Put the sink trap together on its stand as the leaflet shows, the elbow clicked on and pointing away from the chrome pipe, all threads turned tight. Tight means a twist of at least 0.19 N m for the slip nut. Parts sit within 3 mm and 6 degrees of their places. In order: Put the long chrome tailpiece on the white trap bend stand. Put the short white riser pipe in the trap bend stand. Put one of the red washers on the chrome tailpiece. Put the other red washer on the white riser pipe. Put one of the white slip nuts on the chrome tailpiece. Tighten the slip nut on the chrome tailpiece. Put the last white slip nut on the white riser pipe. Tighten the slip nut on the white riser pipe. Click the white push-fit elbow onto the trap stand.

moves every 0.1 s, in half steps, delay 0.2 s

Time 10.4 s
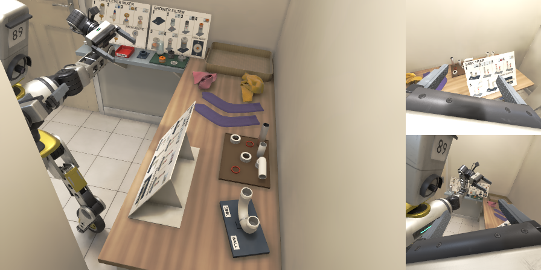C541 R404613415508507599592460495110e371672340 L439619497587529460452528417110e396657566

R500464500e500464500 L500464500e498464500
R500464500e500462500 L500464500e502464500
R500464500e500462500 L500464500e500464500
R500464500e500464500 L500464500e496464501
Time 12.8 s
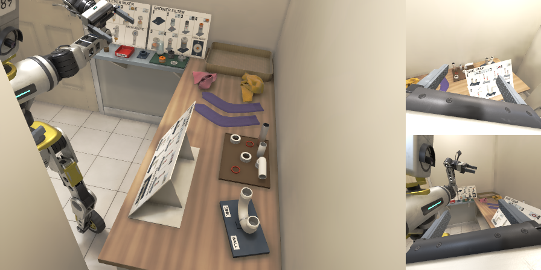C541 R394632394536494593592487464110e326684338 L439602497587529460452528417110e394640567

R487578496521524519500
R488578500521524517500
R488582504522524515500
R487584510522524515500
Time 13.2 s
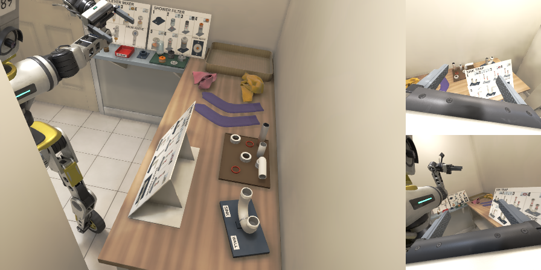C541 R391650392554487583584507446110e302692352 L439602497587529460452528417110e394640567

R485588520522524515500
R484592530522524513500
R483592541521522509500
R485590549519518507500
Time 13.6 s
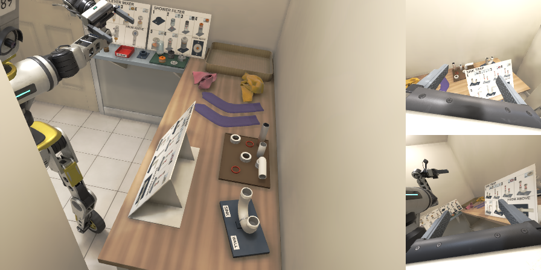C541 R388669396571480568571525434110e284696376 L439602497587529460452528417110e394640567

R485582555515514506500
R488572558511510505500
R491552550509508505500
R495532535505504503500
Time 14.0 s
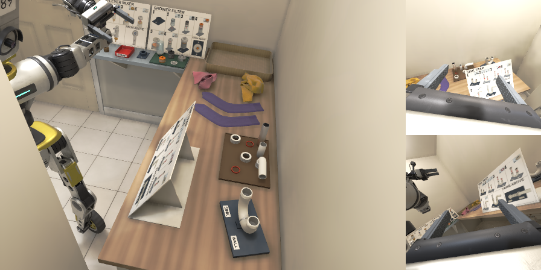C541 R385688407580474554560538429110e275693402 L439602497587529460452528417110e394640567

R497514519
hold
R500500500500500500500
hold
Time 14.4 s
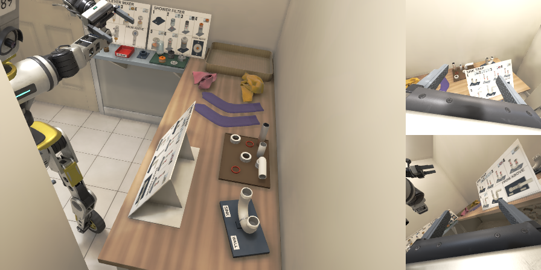C541 R384694413582474551557541429110e274690411 L439602497587529460452528417110e394640567

B500500501
B500500510
B500500525
R500498502 L498500502 B500500542
B500500555
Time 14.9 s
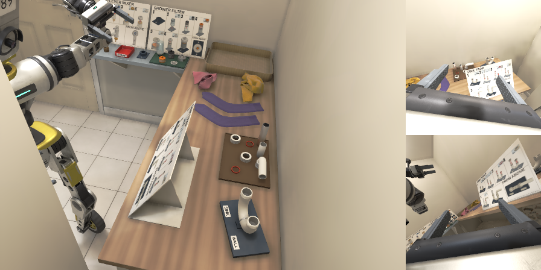C541 R385694414581474553559541430110e276690409 L438602499588529462454528416110e390640568

B500500562
B500500563
B500500558
B500500547
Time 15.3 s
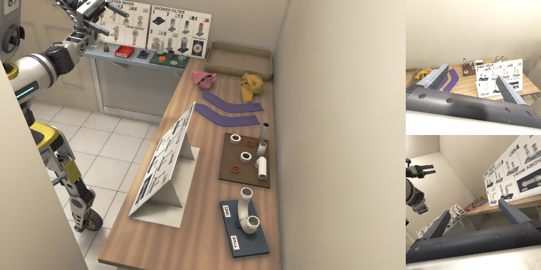C541 R390694421572474564568541440110e282690400 L430602513592529475467528410110e374641574

B500500532
B500500515
L502500498 B506500503
B517500499
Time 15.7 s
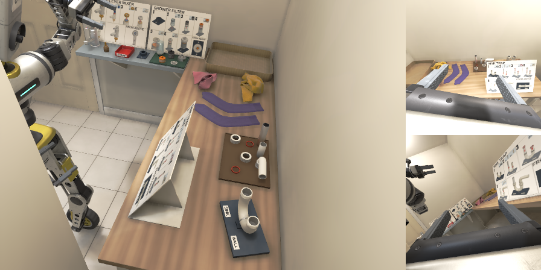C541 R394694429562474574576541450110e290690392 L419602526595529489481528406110e355641577

R502502498 B531500500
B544500500
B553500501
B558500501
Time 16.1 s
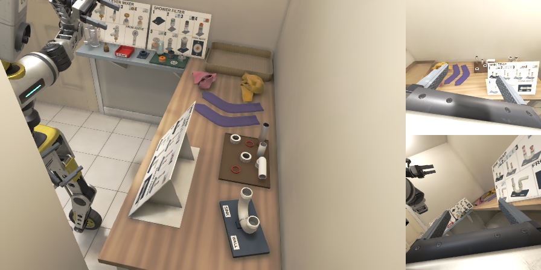C541 R401694427562474574577541451110e297690390 L426602525595529490481528406110e362640576

B559500501
B557500501
R500500500 B551500501
B542500500
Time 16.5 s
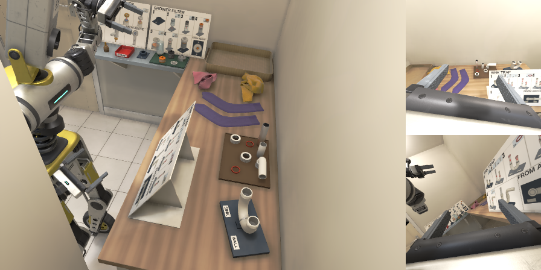C541 R426694423562474574577541451110e322690385 L451602520595529490481528406110e386640571

B530500500
B516500500
B504500498
B499500491
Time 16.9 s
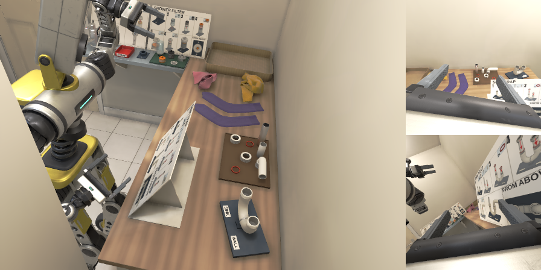C541 R445694419561474574577541451110e341690382 L470602516595529490481528406110e405640567

B499500481
B500500470
B501500459
L500500498 B501500450
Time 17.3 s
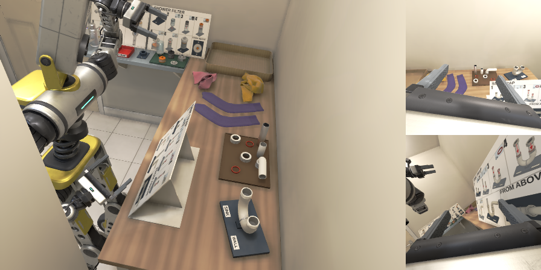C541 R445694417564474572575541448110e339690384 L473602513595529486478528407110e413640566

B500500443
R500500498 B500500436
L500500500 B500500430
B500500426
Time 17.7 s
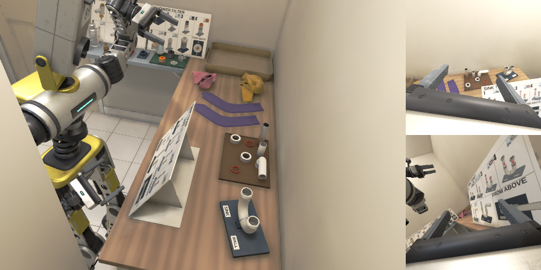C541 R441694410574474562567541438110e332690392 L483602501592529473465528410110e428640563

B500500424
B500500423
B500500424
B500500426
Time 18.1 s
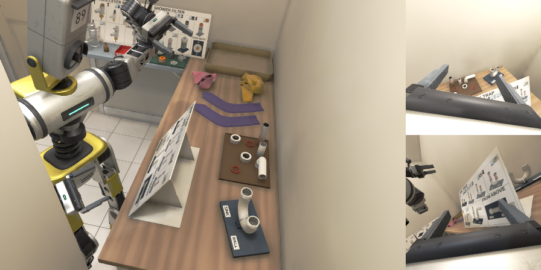C541 R431694399587474542549541423110e321690411 L495602476582529451444528422110e461640548

B500500430
B500500435
B500500442
B500500450
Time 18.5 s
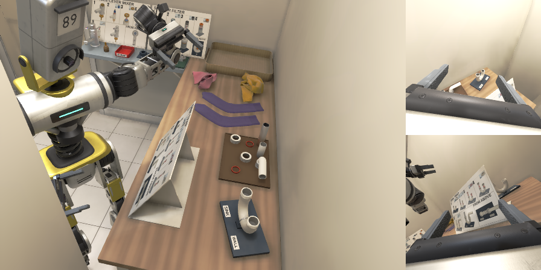C541 R422694392594474523533541415110e317690424 L500602455571529435429528435110e479640535

B500500458
B500500468
B500500479
R501500502 L500500503 B500500489
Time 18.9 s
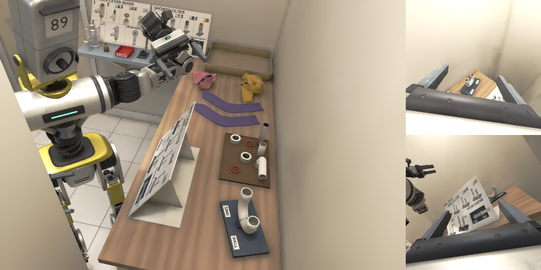C541 R413694388596474507517541411110e315690438 L501602437558529424419528448110e494640518

hold
hold
hold
hold
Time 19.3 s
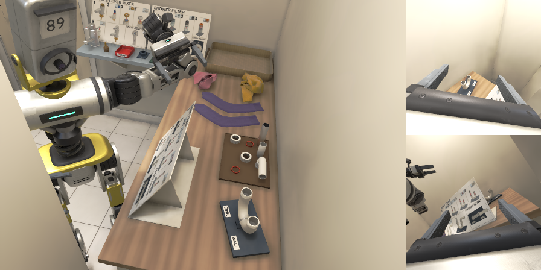C541 R412694388596474504515541410110e315690440 L501602434556529422418528451110e496640516

E503501
E520506
E550516
E584527
E611536
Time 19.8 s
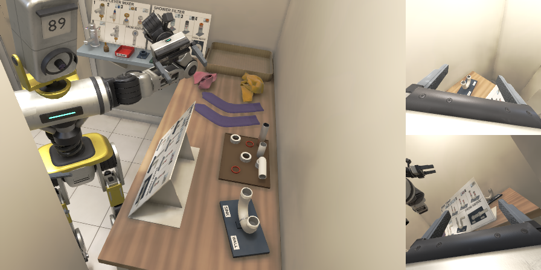C541 R412694388596474504515541410110e315690440 L501602434556529423418528451110e495640516

E624540
E620538
E599532
E565521
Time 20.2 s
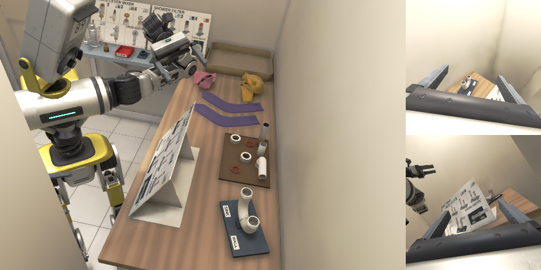C541 R412694388596474504515541410110e315690440 L501602434556529423418528451110e495640516

hold
hold
hold
hold
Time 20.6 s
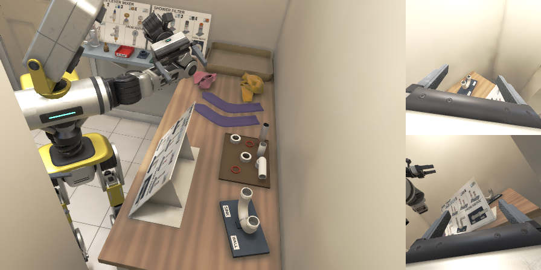C541 R412694388596474504515541410110e315690440 L501602434556529423418528451110e495640516

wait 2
L518512513500496502500
L536526526502494502500
L552540541501490504500
L565552549503486507491
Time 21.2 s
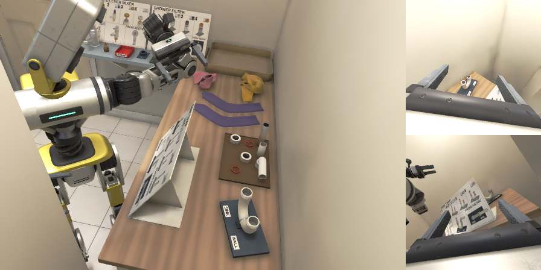C541 R412694387596474504515541410110e315690440 L502603435557530423418527450110e493642518

L571560552503484507500
L571564552503480509490
L570566554504476511500e448538510
L570568556504472511494e455528505
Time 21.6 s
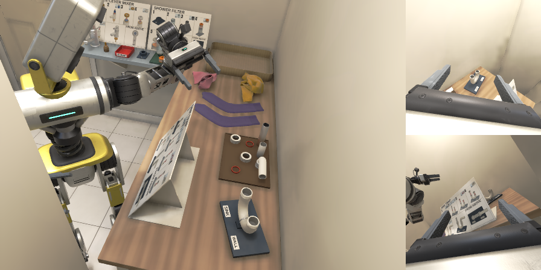C541 R412694388596474504515541410110e315690440 L516614445562533429422525443101e479655525

L568568554504468513500e460516508
L564566553504466515495e468504509
L563562551501466516500e476496508
L561560550501466516495e487492506
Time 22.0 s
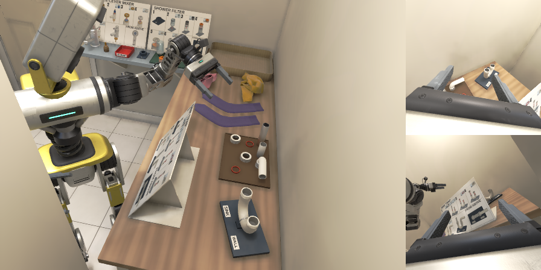C541 R412694388596474504515541410110e315690440 L532629456572541444433520429088e468662527

L557560548502466514500e493490505
L555560547500466514495e497490504
L555560547499466516500e508488501
L557562548497466516493e514490500
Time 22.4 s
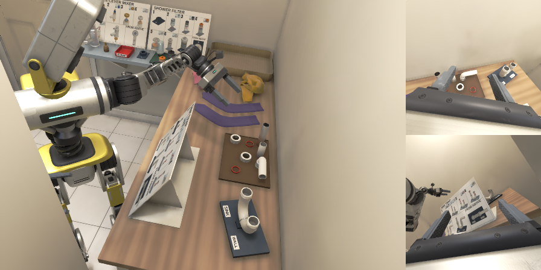C541 R412694388596474504515541410110e315690440 L547645468578552466453513413073e464660528

L559564548495466515500e518492499
L561566550496468513493e523494496
L561568550496470512500e526500492
L561570550496472512497
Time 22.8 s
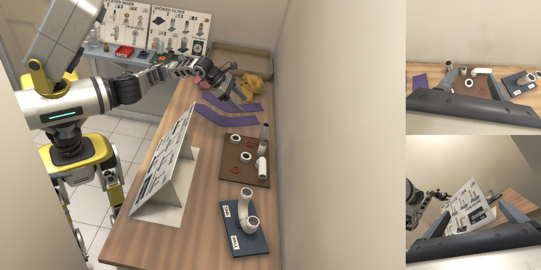C541 R412694388596474504515541410110e315690440 L560659478578561484475507403059e468659528

L563570549496476510500
L563570547497480508500
L560566544495482505500e531506487
L554562539495486505500e531508485
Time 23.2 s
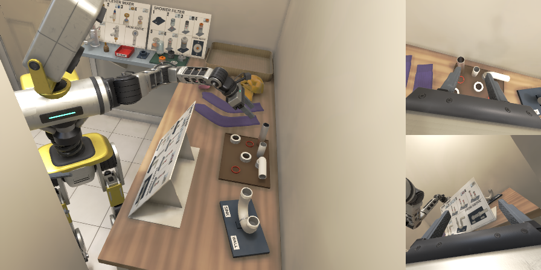C541 R412694388596474504515541410110e315690440 L572673488574567496492503400056e473659526

L542548527497490504500e526502488
L528532515500494502500e520500491
L513514504500496500500
L504504501
